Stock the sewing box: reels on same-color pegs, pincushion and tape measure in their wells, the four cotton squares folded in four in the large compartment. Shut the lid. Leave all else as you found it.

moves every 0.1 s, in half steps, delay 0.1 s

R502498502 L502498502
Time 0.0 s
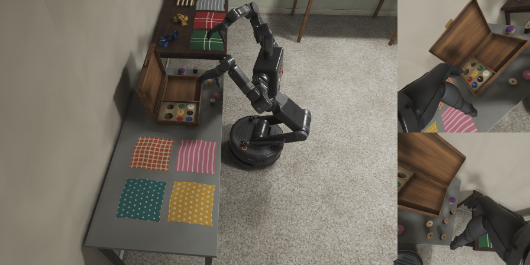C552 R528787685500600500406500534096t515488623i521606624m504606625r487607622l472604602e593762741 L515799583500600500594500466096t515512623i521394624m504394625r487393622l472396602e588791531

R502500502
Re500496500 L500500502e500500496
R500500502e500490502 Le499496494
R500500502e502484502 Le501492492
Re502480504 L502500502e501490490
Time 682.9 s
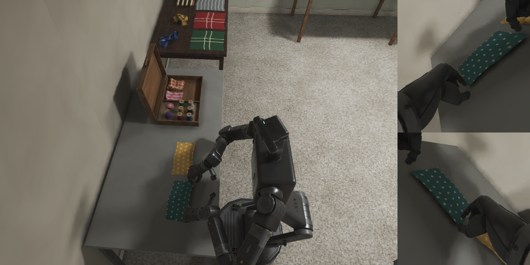C552 R488870448495600499402494484006t515532624i516562625m507543574r490540566l478539560e542852521 L485870392494600501595506469006t515469624i515438625m506457574r490460566l479461560e535824308

hold
hold
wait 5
R498498498500496500500t500494500i500506500 L500498500500502500500t500506500i499494500
R495496494500492500500t500489500i500510500 L498494496500504498500t500511500i499489500
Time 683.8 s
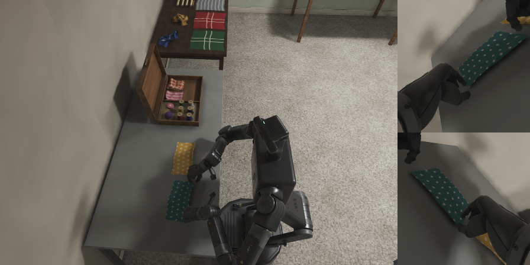C552 R488870447495600499402494483008t515531624i516564625m507543574r490540566l478539560e542852521 L484870392494600502595506469008t515470624i515437625m506457574r490460566l479461560e535823308

R491496491502486500500 L493490491500506498500t500509500i500490500
R489494487500480500500 L489486485500508500500
R484492483500476500500 L486482481500512500500
R480490482500472500500 L486478479500514498500
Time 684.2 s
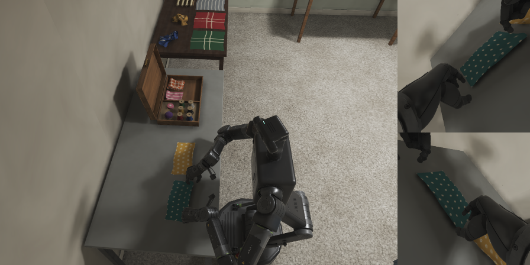C552 R486869445495600499405495470022t515521624i516572625m507544574r490540566l478539560e539850522 L482867389495600502593505463022t515479624i515427625m506457574r490460566l479461560e537820305

R480492480502470498500 L486478479500514498500
R480492480500470498500 L484478477500514498500
R480492480500470500500 L484478477500514500500
R480490482500470500500 L484478477498514500500
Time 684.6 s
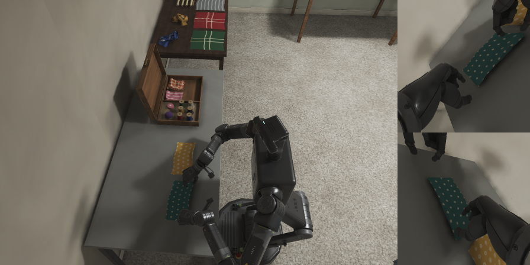C552 R481868440496600499413496451022t515521624i516572625m507544574r490540566l478539560e535847521 L479863384497600502589504454022t515479624i515427625m506457574r490460566l479461560e539814302

R482490480500472500500 L486478479498514498500
R482492480500472500500 L486478479500514498500
R480492480500470500500 L486478479500512498500
R480492482500470498500 L486478479500512500500
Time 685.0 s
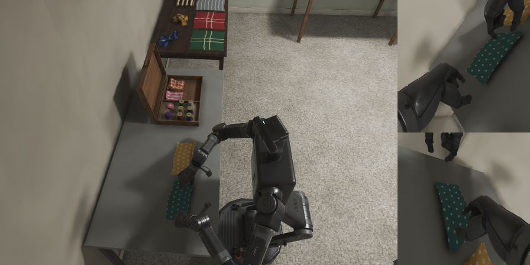C552 R477866436497600499425497434022t515521624i516572625m507544574r490540566l478539560e530843520 L476859380498600502584503446022t515479624i515427625m506457574r490460566l479461560e541810300

R480490482500470498500 L484476479498514500500
R482490480502470500500 L484478479498514498500
R482492480502470500500 L484478477500514498500
R480492480500470500500 L486478477500514498500
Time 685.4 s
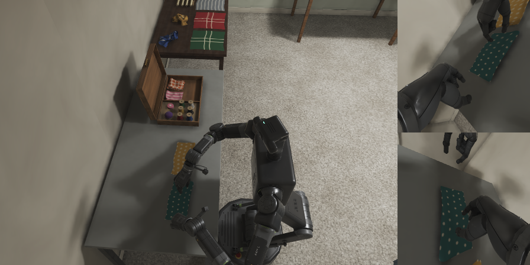C552 R472865431499600500443499418022t515521624i516572625m507544574r490540566l478539560e525839516 L472854374499600501577502437022t515479624i515427625m506457574r490460566l479461560e542808299

R480490480500472500500 L486478477500514500500
R482490482500472500500 L486478479498514500500
R482490482500470498500 L486478479498514498500
R482492482500470498500 L486478481500514498500
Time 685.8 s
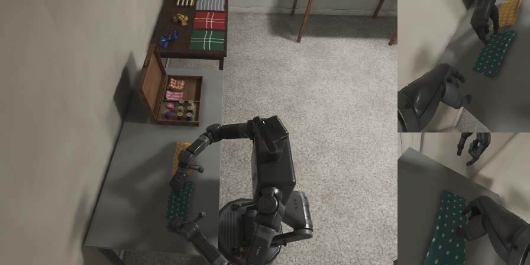C552 R468863427500600499462499407022t515521624i516572625m507544574r490540566l478539560e520836511 L468850370500600500570500429022t515479624i515427625m506457574r490460566l479461560e542806299

R484492483500474500500 L486480483500512500500
R487494487502480500500 L491484485500510500500
R493494491500486500500 L495486490
R495494494500490500500 L498490496500504498500
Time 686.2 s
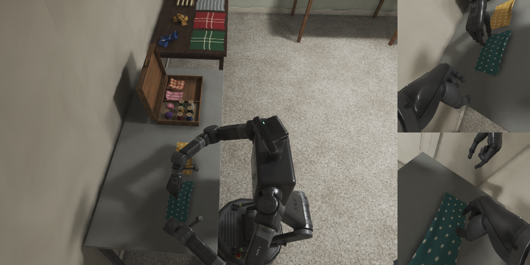C552 R465862424500600500474500403022t515521624i516572625m507544574r490540566l478539560e516833506 L466848367500600501566501425022t515479624i515427625m506457574r490460566l479461560e541805299

hold
R500498502
hold
hold
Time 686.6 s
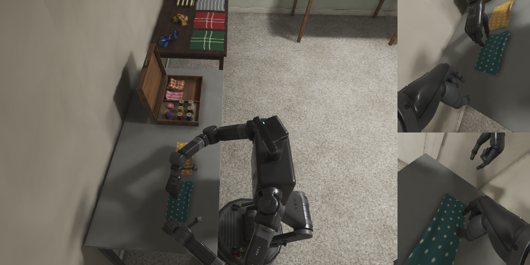C552 R465862424500600500476500403022t515521624i516572625m507544574r490540566l478539560e516832506 L466848367501600501565500424022t515479624i515427625m506457574r490460566l479461560e541805299

hold
hold
hold
R502498504
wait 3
R504500502500498500500
R504506502500496500500
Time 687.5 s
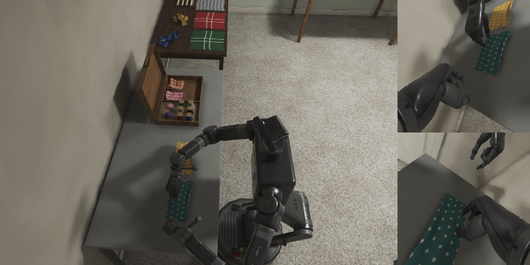C552 R465862424500600500476500403022t515521624i516572625m507544574r490540566l478539560e516833506 L466848366501600501565500424022t515479624i515427625m506457574r490460566l479461560e541805299

R504516504500492500500
R506522503500490500500
R508528503500486500500
R509534505500486502500
